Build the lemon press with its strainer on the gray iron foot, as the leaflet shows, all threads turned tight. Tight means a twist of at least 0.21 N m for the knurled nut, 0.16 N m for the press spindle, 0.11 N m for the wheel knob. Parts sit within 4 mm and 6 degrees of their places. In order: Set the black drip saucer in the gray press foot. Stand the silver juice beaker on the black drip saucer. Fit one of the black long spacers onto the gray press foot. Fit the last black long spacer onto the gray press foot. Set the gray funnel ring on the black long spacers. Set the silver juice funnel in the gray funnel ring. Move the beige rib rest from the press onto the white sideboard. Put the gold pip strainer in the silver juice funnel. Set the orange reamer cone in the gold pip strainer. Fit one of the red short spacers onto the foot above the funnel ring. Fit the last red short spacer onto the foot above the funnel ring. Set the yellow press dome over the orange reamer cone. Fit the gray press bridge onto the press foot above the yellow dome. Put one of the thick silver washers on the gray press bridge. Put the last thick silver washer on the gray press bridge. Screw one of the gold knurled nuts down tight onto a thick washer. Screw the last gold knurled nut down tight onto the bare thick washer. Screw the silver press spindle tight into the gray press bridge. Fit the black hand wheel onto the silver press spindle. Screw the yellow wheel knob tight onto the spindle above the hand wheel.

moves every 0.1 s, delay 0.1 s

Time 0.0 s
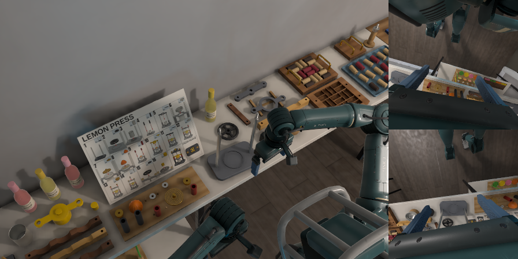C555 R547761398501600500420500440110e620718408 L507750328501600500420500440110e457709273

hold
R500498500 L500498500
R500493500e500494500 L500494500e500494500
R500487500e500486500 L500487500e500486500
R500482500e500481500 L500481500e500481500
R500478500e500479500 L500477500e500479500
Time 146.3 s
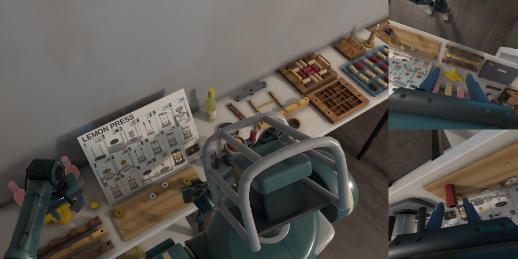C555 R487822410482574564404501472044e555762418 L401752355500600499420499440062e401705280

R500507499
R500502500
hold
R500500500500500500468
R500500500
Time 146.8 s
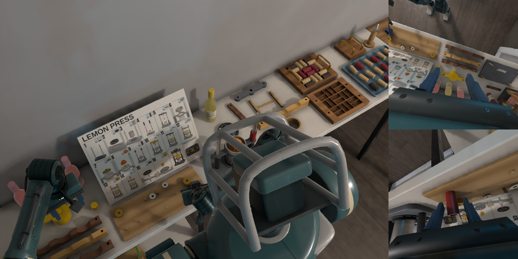C555 R487825410482574564404501472044e554762418 L401752355500600499420499440062e401705280

hold
hold
hold
hold
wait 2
R500491500
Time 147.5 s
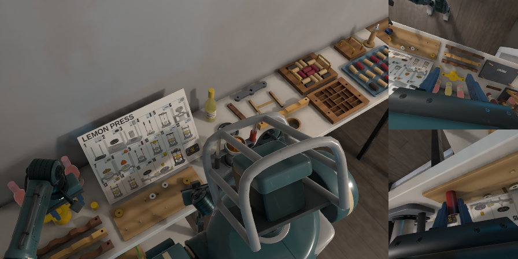C555 R487825410482574564404501472023e554762418 L401752355500600499420499440062e401705280

R501481500
R502470503
R504461506500500500500e504482514
R506454508e506478516
R508449510500500500500e508477515
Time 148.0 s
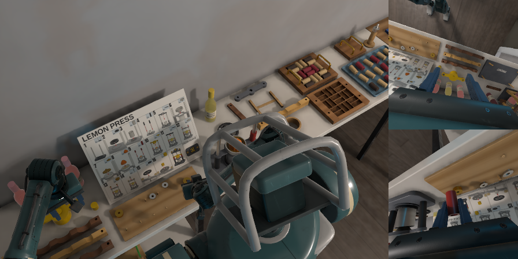C555 R488810411482575564404501471023e556755424 L401752355500600499420499440062e401705280

R509449510e509476514
R510449510e508476513
R509449511e506473512
R509448512e506461515
R511450513e507447515
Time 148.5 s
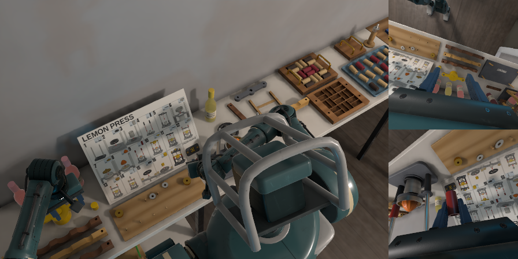C555 R493781417481575564404501471023e561739432 L401752355500600499420499440062e401705280

R514451516e516440514
R519456522e528441509
R523462527e540459503
R525468529e545475499
R525475528
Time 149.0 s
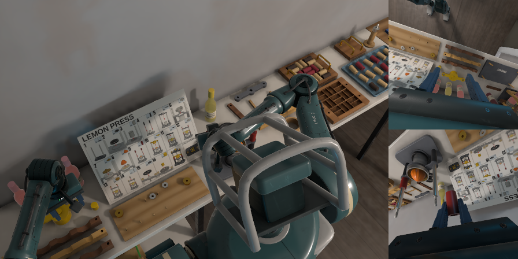C555 R503757429482575564404501471023e578714436 L401752355500600499420499440062e401705280

R517489520
R509501511
R504505505
hold
hold
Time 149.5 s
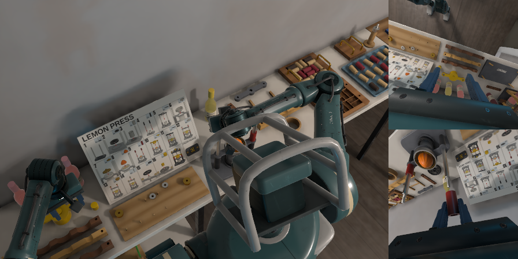C555 R509754437482575564404501472023e587713434 L401752355500600499420499440062e401705280

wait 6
R499500500
hold
hold
hold
R500503500
R501506500
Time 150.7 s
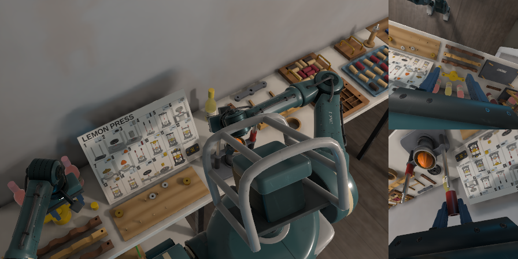C555 R509754437482575564404501472023e586714435 L401752355500600499420499440062e401705280

R501508500
R501509500
R500512501
R500516500
R500517500
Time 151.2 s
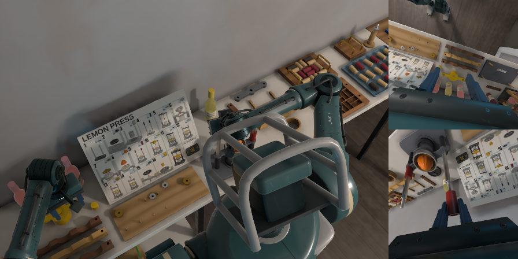C555 R509760437482575564404501472023e587717435 L401752355500600499420499440062e401705280

R500515500
R500512500
R500510500
hold
hold
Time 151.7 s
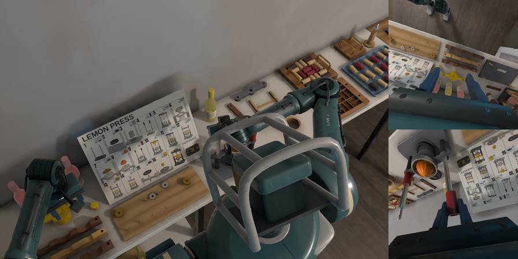C555 R509766437482574564404501472023e587720435 L401752355500600499420499440062e401705280

hold
R500500500
R501496500e500493500
R500495500
hold
hold
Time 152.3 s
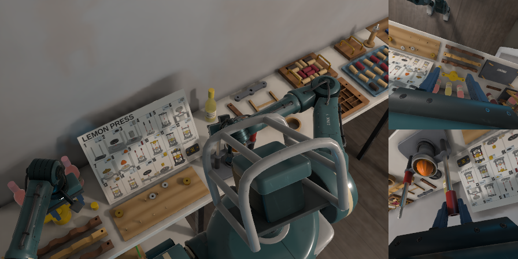C555 R509764437482575564404501472023e587718435 L401752355500600499420499440062e401705280

hold
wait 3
R501502500
R501504500
R501505500501500500500
R501505500
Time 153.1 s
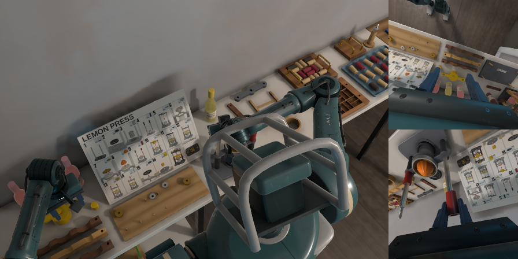C555 R509765437482575564404501472023e587719435 L401752355500600499420499440062e401705280

R500503500
hold
hold
hold
R500508500
R500516500
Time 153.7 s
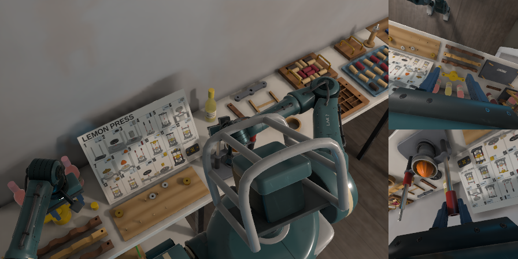C555 R510767437482574565404501472023e587719435 L401752355500600499420499440062e401705280

R500525500
R500530500
R500534500
R500534500e496514498
R500534500
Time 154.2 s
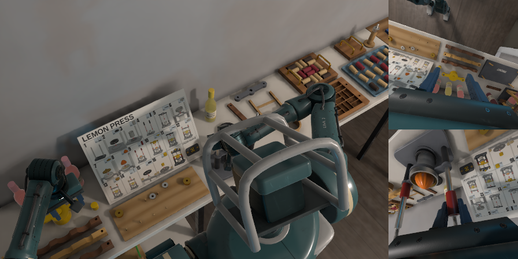C555 R510780437482574565404501472023e586727434 L401752355500600499420499440062e401705280

R500532500
R501527500
R500521499
R500516499
R500511500
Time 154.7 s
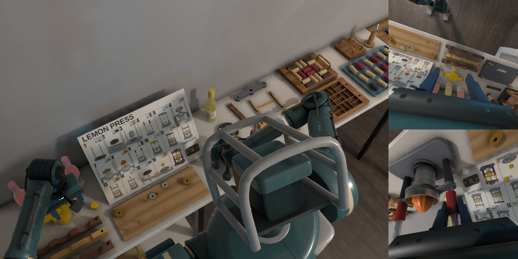C555 R510797437482574565404501472023e584735433 L401752355500600499420499440062e401705280

R500506500
hold
hold
R500501500500500499517
hold
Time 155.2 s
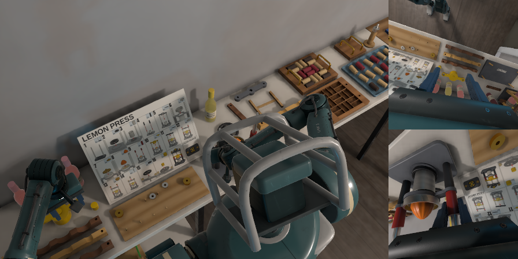C555 R510799437482574565404501471026e584736432 L401752355500600499420499440062e401705280

R500500500
hold
hold
hold
R502495494e500497501 L496507504500497500522
R504490487e501495502 L491516508501493501500
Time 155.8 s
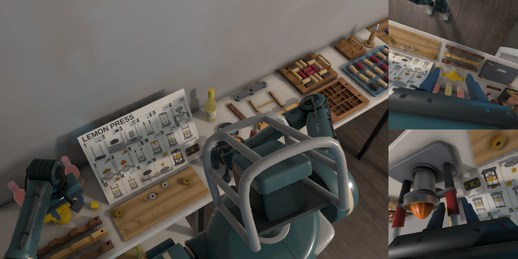C555 R510799437482574565404502472040e584736433 L401752355500600499420499440062e401705280

R506486479e500496502 L485527513501489502500
R509482476499500500500e500496501 L480536517501486503500
R514477484495499499500e512488500 L477541520502483503500
R521474496491498497500e529478498 L476544522502482503500
R528473508488497495500 L476543522502482504500
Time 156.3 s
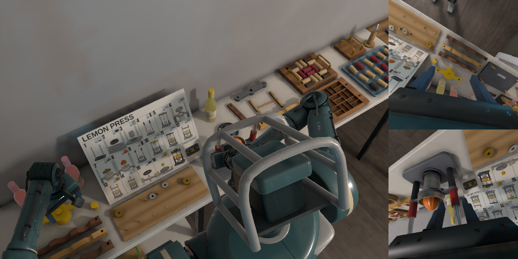C555 R514790427482576562404501471040e586733433 L392768362496600500435498424084e399706287

R532472516486497494500 L476544522502482504500
R533470519484496494500 L475544521503482504500
R533469520484496494500 L475545521503481504500e500513533
R533471519484497494500 L475544521502482504500e503513535
R534471519484496494500 L476543522502482503500
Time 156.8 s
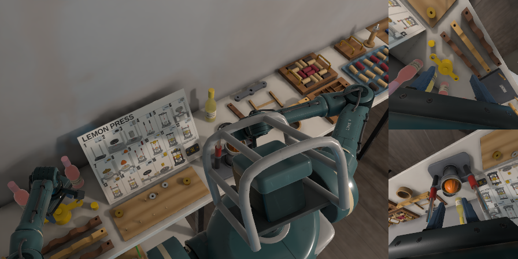C555 R531774435488591539407503464040e612718425 L379792373489599501464497407084e398712303

R534470518484496494500 L477541521502482503500
R532469518484496494500 L479537519503484504500
R531472517485496494500 L484529514502488503500
R528475515487496494500 L489518509501493502500
R521480511490497496500 L494508505501496501500
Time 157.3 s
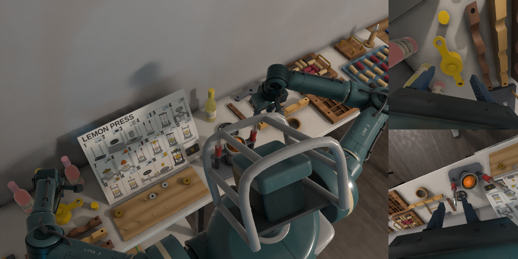C555 R548758446496599510410501457040e622713418 L367813383483599499493498400084e402724321

R513488507494499497500
R507494503497500498500 L500500500
hold
R500500500
hold
